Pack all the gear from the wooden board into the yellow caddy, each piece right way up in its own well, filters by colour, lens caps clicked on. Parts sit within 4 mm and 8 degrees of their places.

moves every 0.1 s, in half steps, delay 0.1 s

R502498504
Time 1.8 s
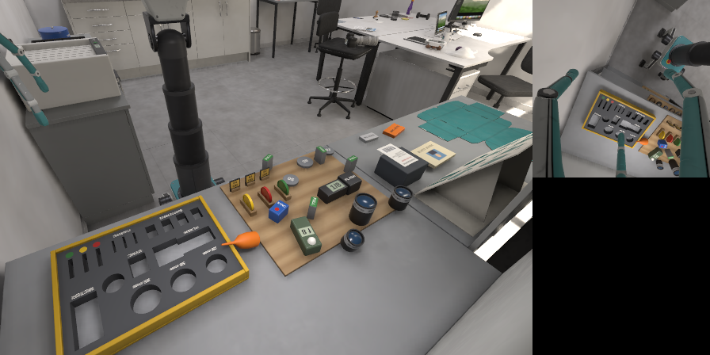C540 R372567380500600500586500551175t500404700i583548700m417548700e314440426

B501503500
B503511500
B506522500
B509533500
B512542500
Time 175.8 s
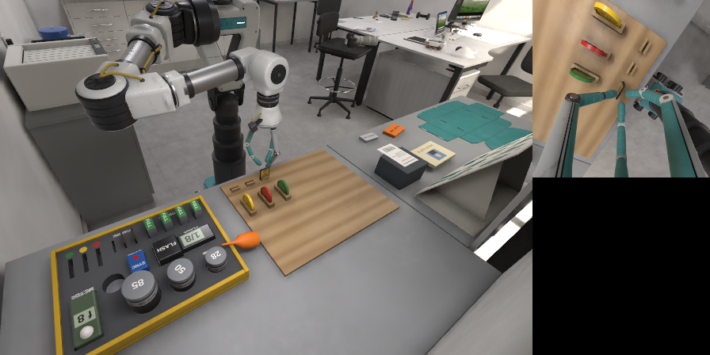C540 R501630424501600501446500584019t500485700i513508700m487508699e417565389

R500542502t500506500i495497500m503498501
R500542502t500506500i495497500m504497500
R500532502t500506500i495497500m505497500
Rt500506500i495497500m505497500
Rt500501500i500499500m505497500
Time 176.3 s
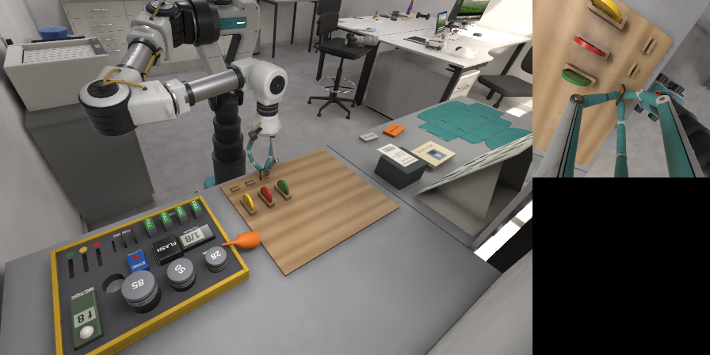C540 R501637424500600501445500584007t500491700i508505700m490506700e416569390

Rt500500499m505496499
Rt500509497i492494497m507495497
Rt500522491i477486489m520487490
Rt500533485i464478479m532480480
Rt500535483i462475475m537476476
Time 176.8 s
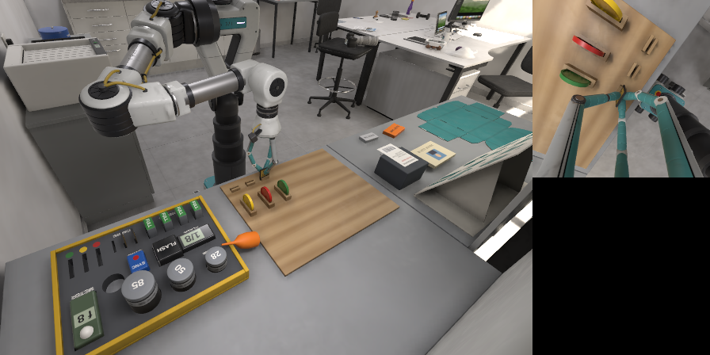C540 R501638424501600501445500584001t500493700i504505700m495505700e416570390

hold
hold
R500480504t500533484
R500460502
R494434498498504500500
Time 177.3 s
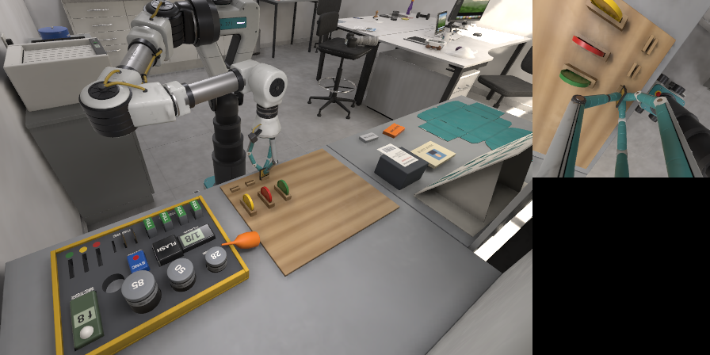C540 R501637424501600501445500584000t500494699i503505699m496505699e416569390

R482418488500510500500
R454412463500524500500i464474476m536475476
R425416437500538500500
R397438415500552502500
R381460403500560502500
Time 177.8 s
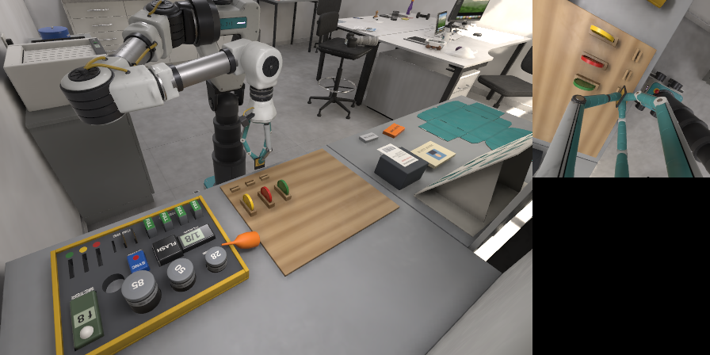C540 R495623419501600500455500589000t500494699i503505699m496504699e408561389

R375480397500564502500e343472546
R371490395500564502500
R371496393500566500500
R371498393500566502500i464473475m535474476
R371498393500566502500
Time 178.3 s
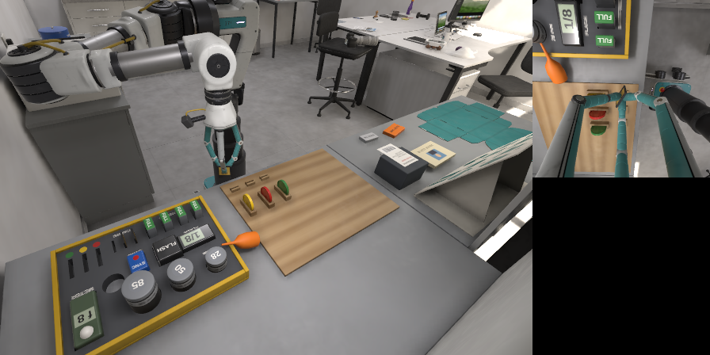C540 R470618398501600501497499600000t500494699i503505699m496504699e378555398

R371498393500566502500
R371498393498566502500
R371498393498566502500
R371498393498566502500i465473476
R371498393498566500500
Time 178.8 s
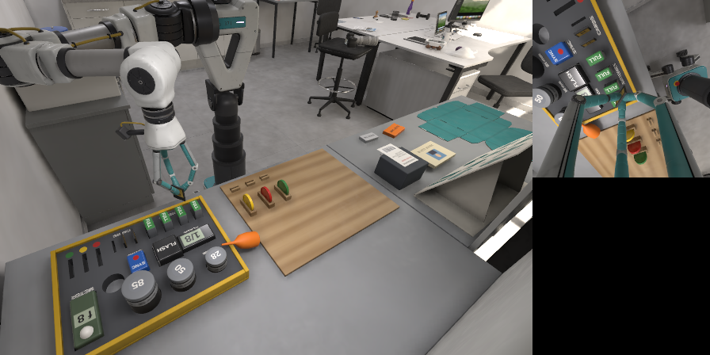C540 R443619376501600501543499590000t500494699i503504699m496504699e359552411

R371504393498566500500
R377510399500562500500
R397526415500552502500
R421538437498540502500
R454548465498524502500i465472476
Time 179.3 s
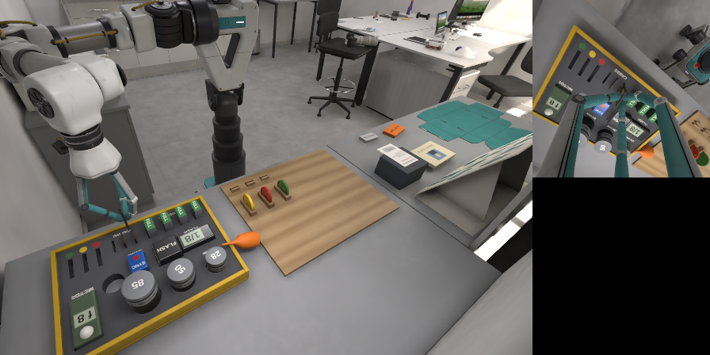C540 R418620354501600501578498563000t500494699i503504699m496504699e352551418

R478548484
R494536496
hold
R500504502
hold
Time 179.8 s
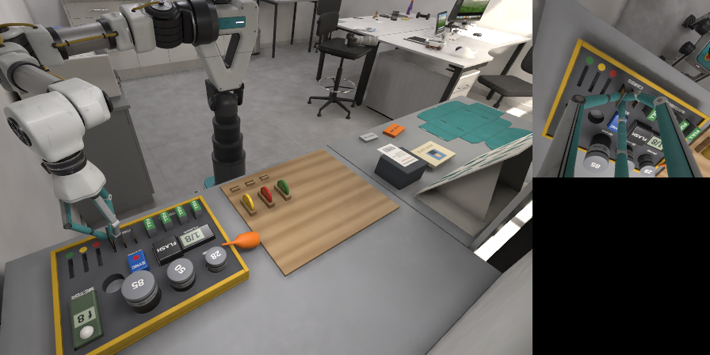C540 R412629349501600501584499554000t500494699i503504699m496504699e351552419

Ri466471476m534474477
hold
R502498502
R500502502500498496500
R500506502
R498510502500498496500
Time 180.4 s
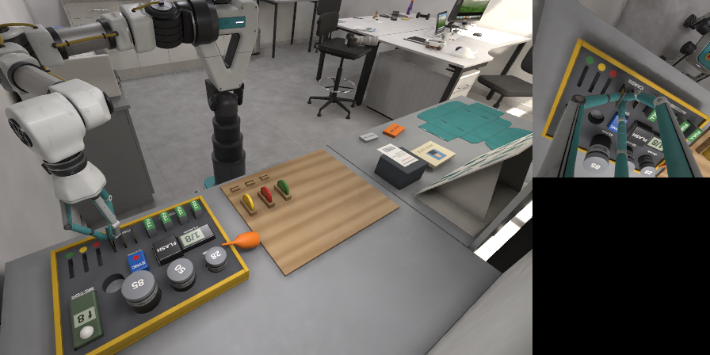C540 R412630349501600500584499555000t500494699i503504699m496504699e351552419

R500510502
R500510502
R500510502
R500510502
R500510502
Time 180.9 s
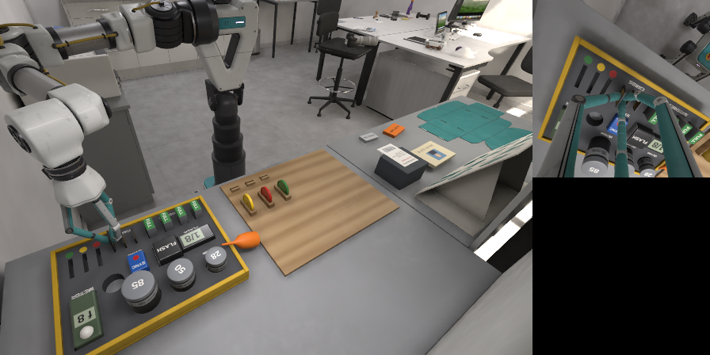C540 R412632349503600501583497555000t500494699i503504699m496504699e351552419

R502510502
R502512504
R502512504m533474478
R500510504
R500510502
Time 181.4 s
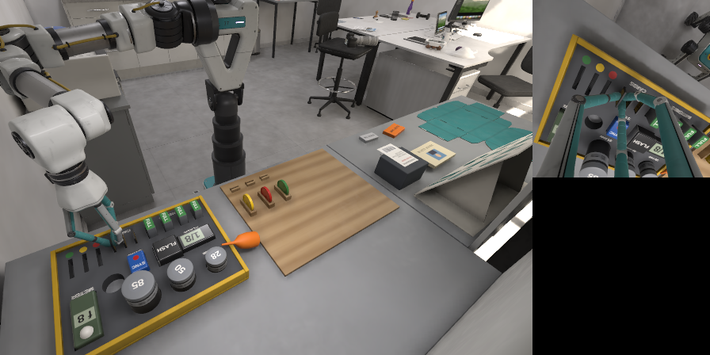C540 R412635349503600501583497555000t500494699i503504699m496504699e351553419

R500508502
hold
hold
hold
Ri467470476m532474478
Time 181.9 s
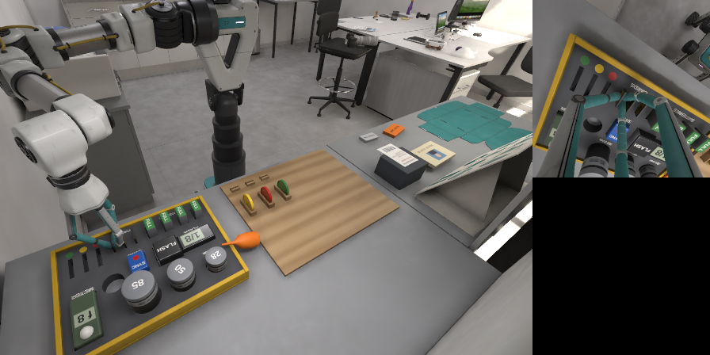C540 R411637349503600501583497555000t500494699i503504699m496504699e351553419

hold
Rt500525489i473479484m525480485
Rt500509497i491492496m509493496
R502494502t500499500i501500500m499500500
Rt500499500i501500500m499500500
Rt500499500i501501500m499501500
Rt500499499i502501499m499501499
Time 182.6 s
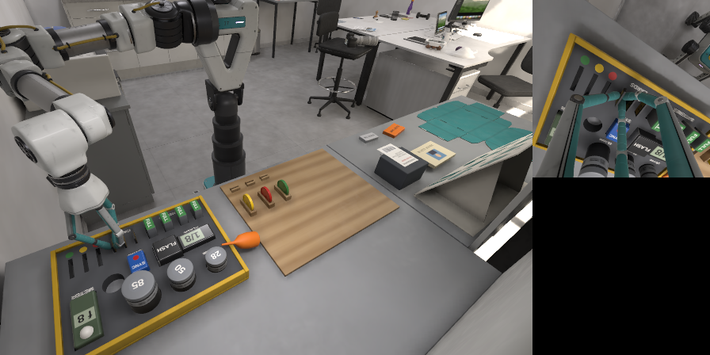C540 R412637349503600501583497555004t500491700i505505700m494505700e351553419

R500492504t500496499i506502499m496502499
R500478504t500495500i506502500m495501500
R502458504
R516442512t500499500
R536436522t500498500i503501500m496502500e506488492
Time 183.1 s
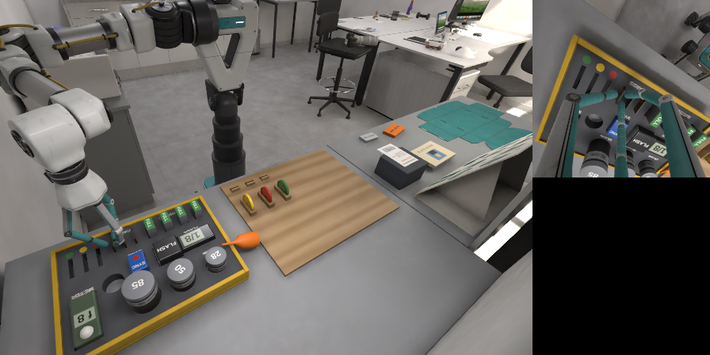C540 R412633349503600500583497555015t500486700i511508699m489507699e351553419

R574444541t500496500i504501500m496502500e516490482
R611458561i504501500
R637472576m498501500
R649482582502500502500
R653486584
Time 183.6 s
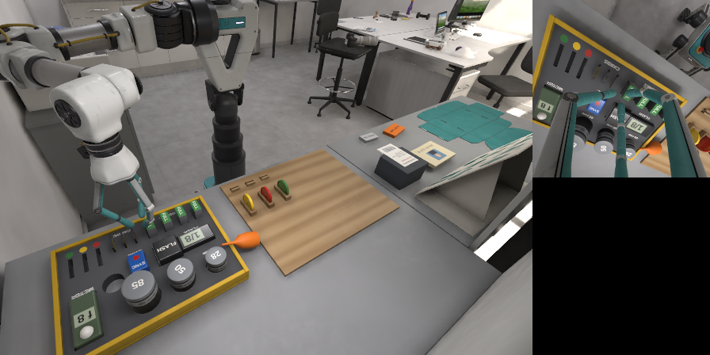C540 R430624359503600500583498555023t500482700i516509699m485509699e354552415

R653490586
R653490586500502500500
R653490586e597516439
R653490586500502500500e609514439
R655492586e621512441
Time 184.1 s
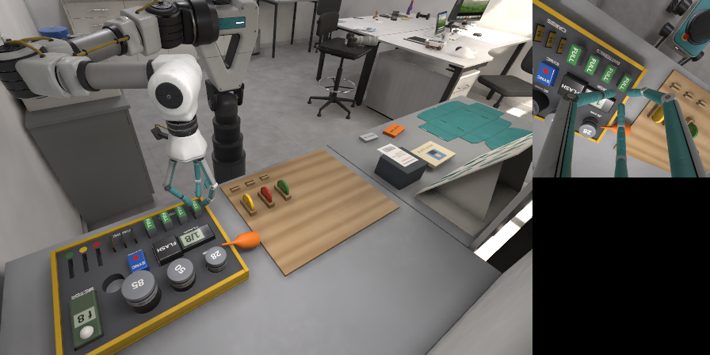C540 R465622377501600500584499555024t500482700i516509699m484509699e376556400

R655492586500500500500
R653494586
R649500584500500500500
R639510578
R603526559500502500500
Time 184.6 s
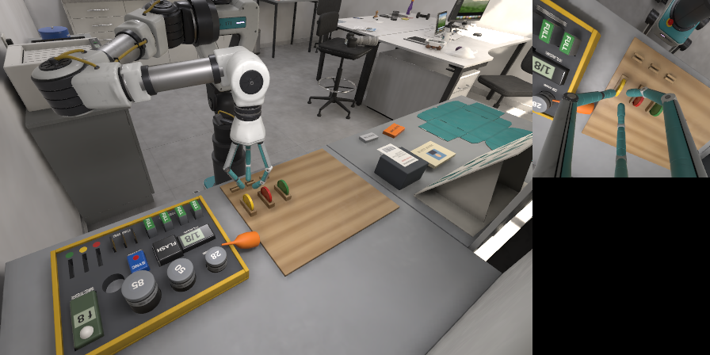C540 R493622392501600500584499555024t500482700i516509699m484509699e398558391

R564536539
R528530520
R510516510
hold
R502500504
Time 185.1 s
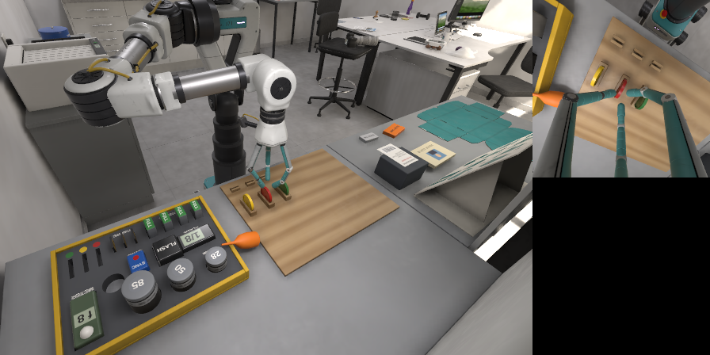C540 R504628397501600500584499554024t500482700i516509699m484509699e412563389

hold
hold
R500518504e496500500
R500536504t500503500i498499500m502499500e496512502
R500550504t500505500i496498500m504498500
R500552504500498500500t500505500i496498500m504498500
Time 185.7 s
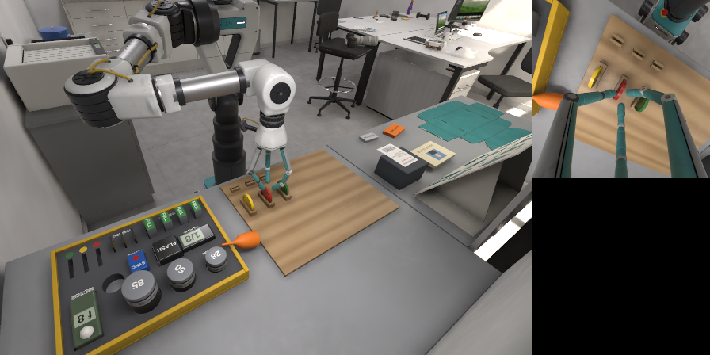C540 R504631398501600501584499554021t500484700i515508699m485509699e412563389

R502538504t500505500i496498500m504498500
Rt500505500i496498500m504498500
Rt500505500i496498500m504498500
Rt500500499i496497500m504497500
Rt500499499i496497500m499500500
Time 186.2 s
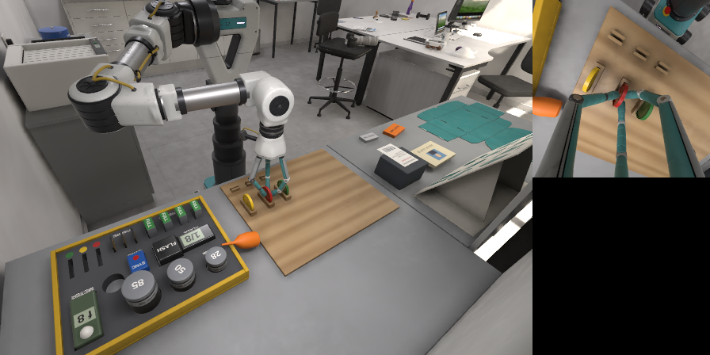C540 R504637398501600501584499555009t500489700i509506700m491506700e412567390

Ri495496500
Ri499499500m501499500
Rt500507498i493495497m509494497
Rt500514495i486491492m517490493
Rt500518493i481487490m519488491
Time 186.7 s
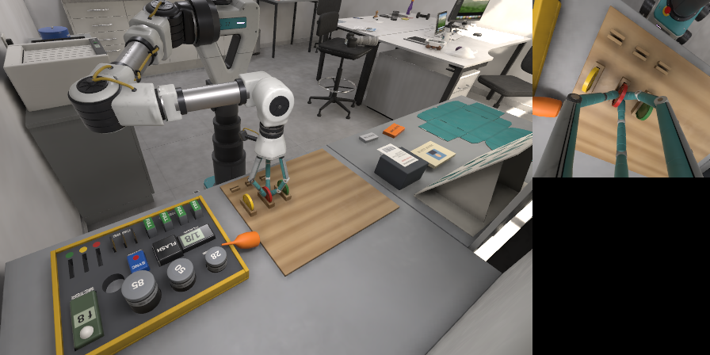C540 R504637398501600501584499555004t500488699i505504700m494504699e412567390

R500488502i483488491m516489492
R500472502i483487491
R498452502t500515495m516488492
R496436502
R478424490
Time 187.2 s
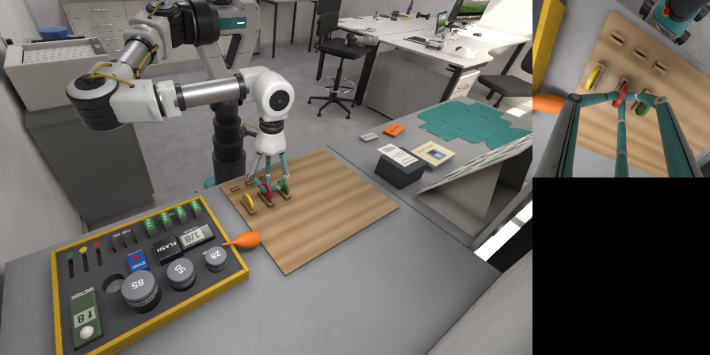C540 R504633398501600501584499555002t500489698i504504699m495504698e412565390

R448412473
R413420451t500516494i484486491
R385440433
R367466425500502502500e370472531
R361482422m515487492e370476539
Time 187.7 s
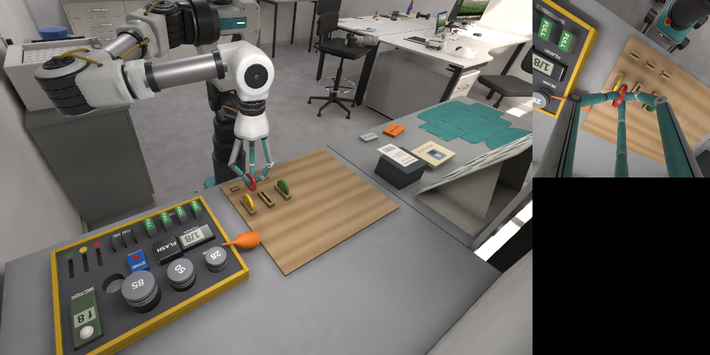C540 R489619389501600500584499555002t500489699i504504699m495504698e400558390

R359490420i482488490m518489491e373480547
R357496420
R357498420
R357498420
R357498420
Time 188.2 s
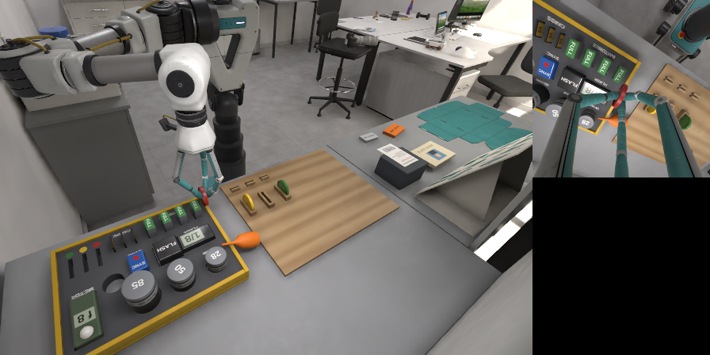C540 R460618373501600501584499554002t500489698i504504699m496504698e375554400

R357498420
R357498420
R357498420498502502500
R357502420
R357506420
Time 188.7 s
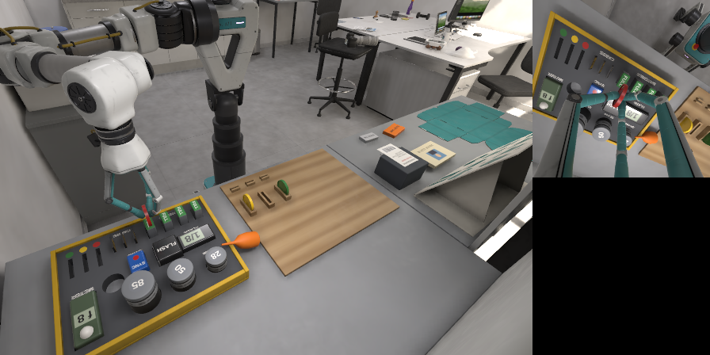C540 R431618356501600501585499553002t500489698i504504699m496504698e359552411

R369518427
R391532439
R424546459
R458550478
R484542494e498500502
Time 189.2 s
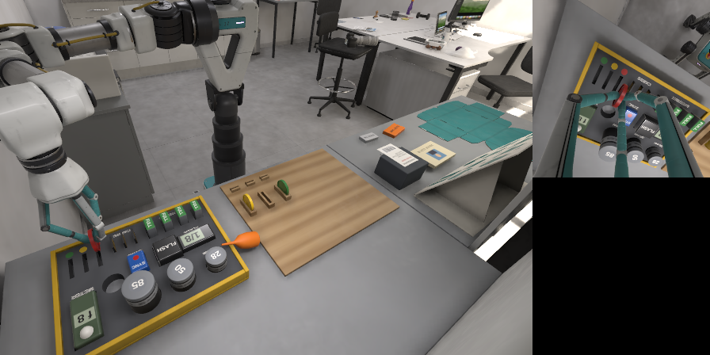C540 R408624343500600501585499553002t500489698i504504699m496504698e353552417

R496524500
hold
hold
hold
hold
R502498504
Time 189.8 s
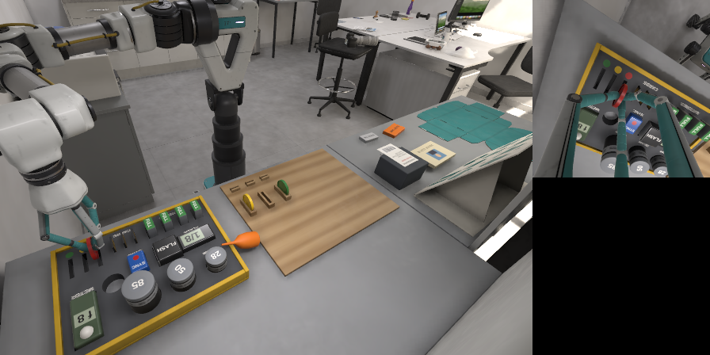C540 R406629342500600500585500553002t500489698i504504699m496504698e353552417

R502502504500498498500
R504506502
R502508502
R502510502500498500500
R502512504
R502512504
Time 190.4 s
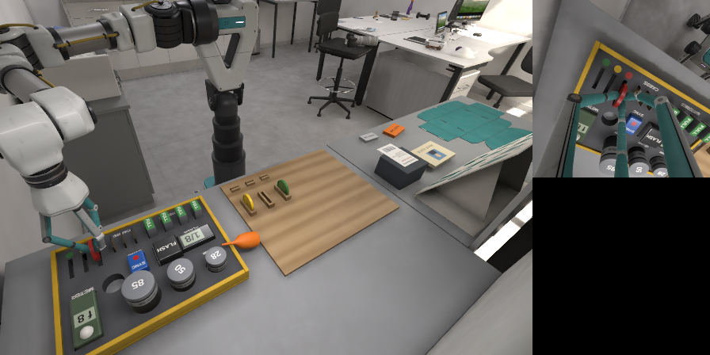C540 R407630342501600500584499554002t500489698i504504699m496504698e353552417

R502512504
R502512502
R500512502
R500510502
R500510504
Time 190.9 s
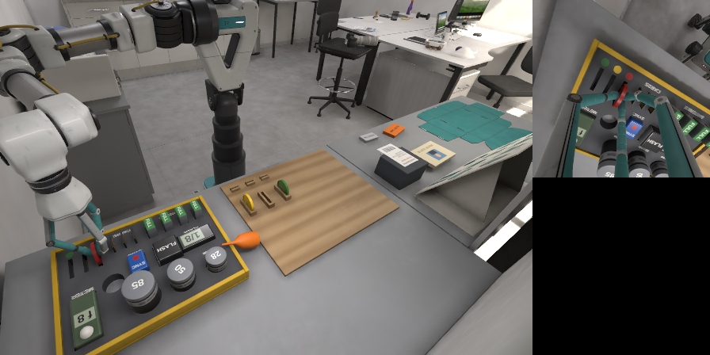C540 R407634342501600500584499554002t500489698i504504699m496504698e353553417

R502510504500500498500i483487491
R502512504
R502512502
hold
hold
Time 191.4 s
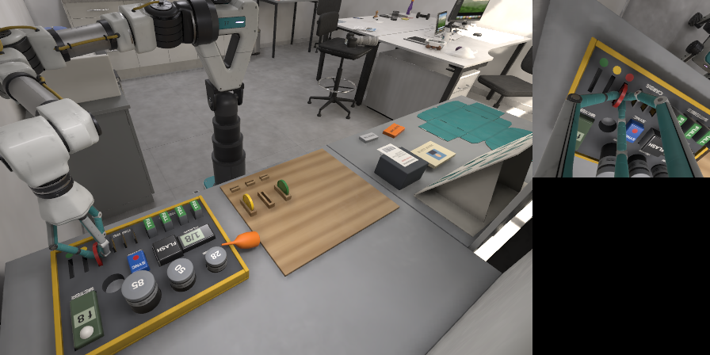C540 R407636342501600501584498554002t500489699i504504699m496504698e353553417

hold
Rt500512496i487490494m513491494
R500496504t500504499i496497498m505497498
Rt500499500i501500500m499500500
R500492502t500499500i501500500m499501500
R500478502t500499500i501501500m498501500
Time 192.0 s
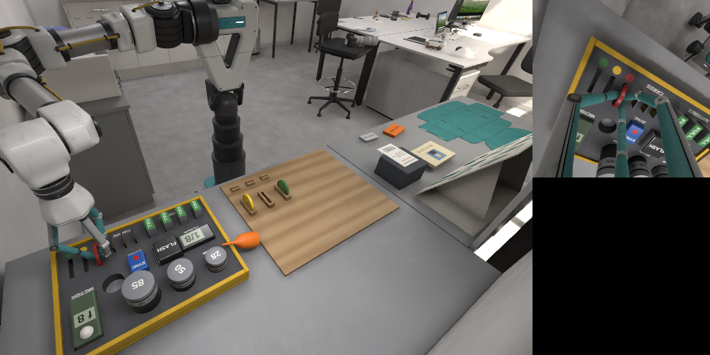C540 R407637342501600501584498554005t500488699i505505699m495505699e353553417

R502458502t500498500i502501500m498501500
R504440504t500496500i503502500m497501500
R512432510t500498500i502500500m499500500
R542436530t500497500i507503500m494503500
R581448549i507503500m494503500
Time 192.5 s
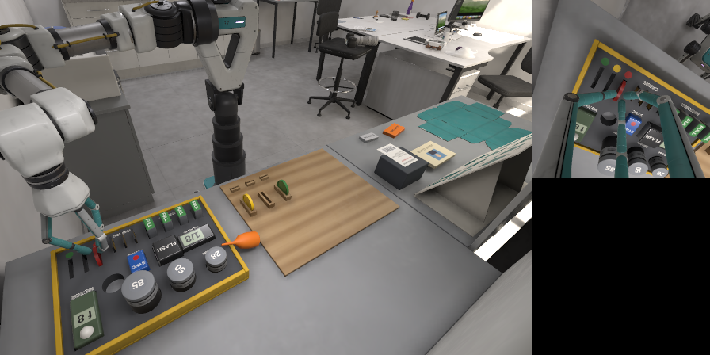C540 R408628342502600500584498554012t500484699i508506699m491506699e353552417

R615466569t500499500m494502501
R637478580500500502500m497501501
R645486586i501500500e542506462
R647492588
R647492588
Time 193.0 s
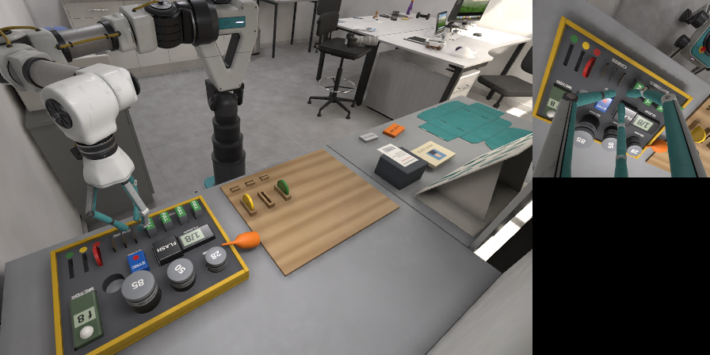C540 R429622354501600500584499554023t500482699i515509699m485509699e358553413

R647494588
R647494588
R649494588
R649496588e603512445
R647498588
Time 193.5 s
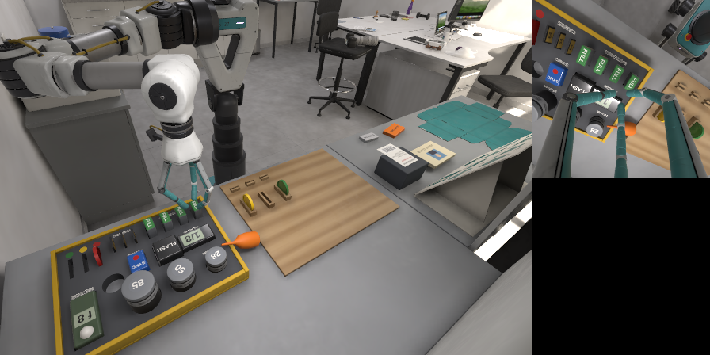C540 R459622371500600500584500554023t500482699i515509699m485509700e373556401

R643504586500502500500
R631514581
R597528561
R558538537
R526532520
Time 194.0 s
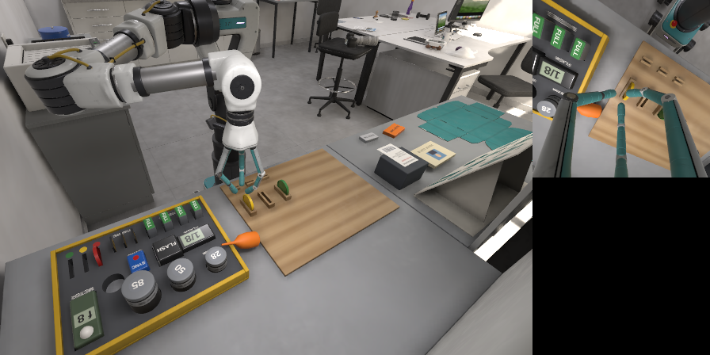C540 R488625388500600500584500554023t500482699i515509699m485509700e398560391

hold
hold
hold
hold
R502516504
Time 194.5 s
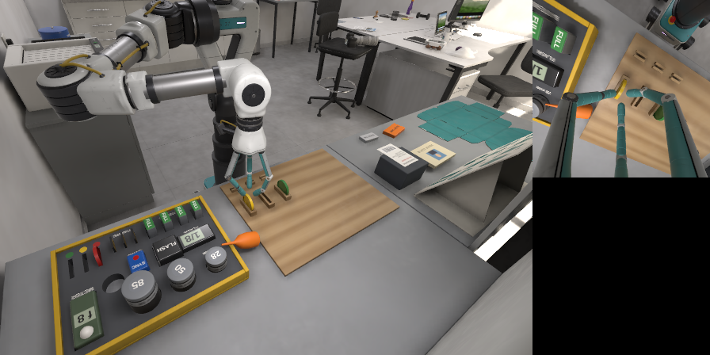C540 R491628389500600500584500554023t500482699i515509699m485509700e399562391

R502534504500498500500t500502500i498499500m502498500
R502548504t500504500i496498500m504497500
R502550502i496498500m504497500
R502536504t500504500i496498500m505498500
Rt500504500i496497500m505498500
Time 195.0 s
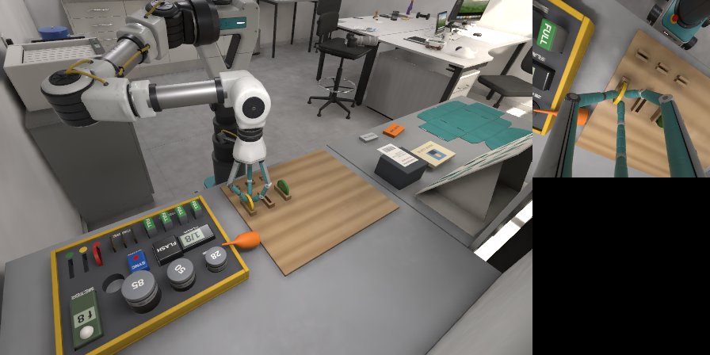C540 R491636389500600501584499554014t500486699i511507699m489506700e399565392

Rt500504500i496497500m505498500
Rt500499500i496497500m504497500
Ri496497500m499499500
Ri495497500
Ri495497500
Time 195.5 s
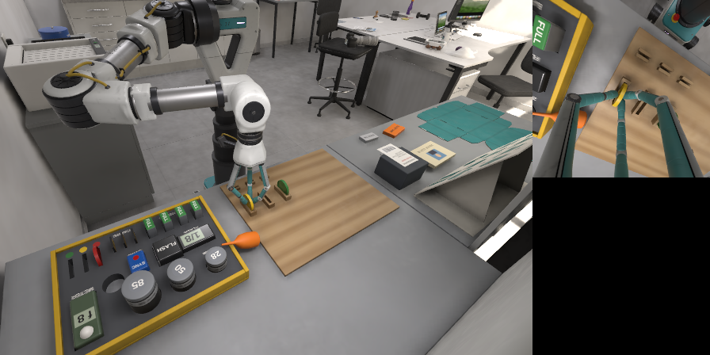C540 R491637390500600500584500554007t500486699i506504700m493504700e399566392

Rt500506498i493496497m509495497
R500498502t500513496i488491493m518490493
Rt500517493i482488489m522487489
Rt500516494m520488490
R500494502i481489490m520488490
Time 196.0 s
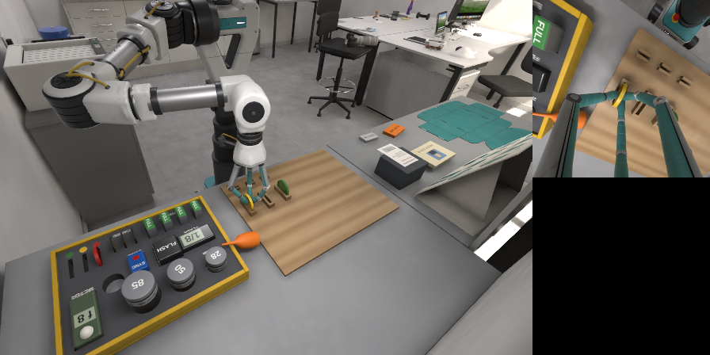C540 R491637390500600500584500554002t500488698i504503699m496503699e399566392

R500482502
R500464502
R498444500e494470496
R490430496e484464498
R462420480e460456504
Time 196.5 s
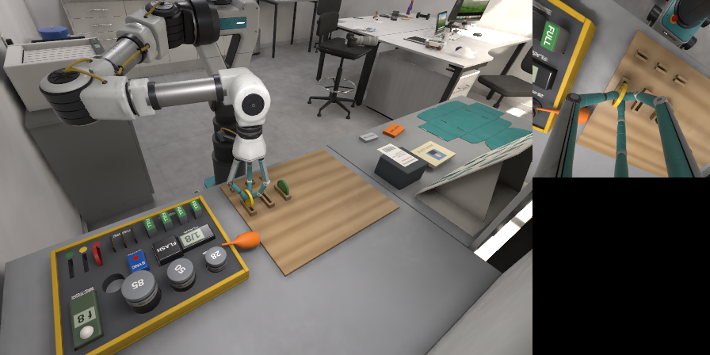C540 R490632389500600500584499554002t500488698i503503699m496503699e399564392

R430418461
R395434443
R375452431
R365472426
R359484422
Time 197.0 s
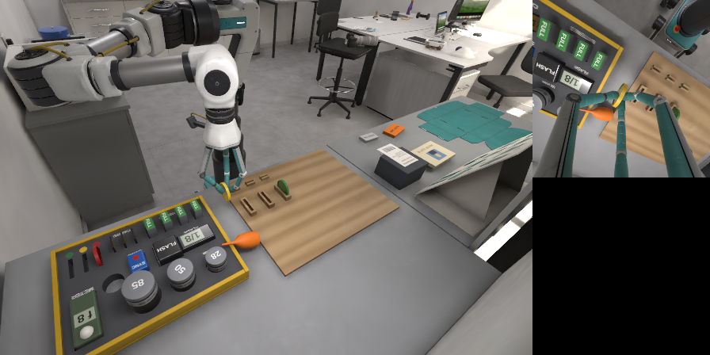C540 R473619379501600500584499554002t500488698i503503699m496503699e385556395

R359490420
R357492420500502502500e407482557
R359492420e421480553
R359492422
R359494422
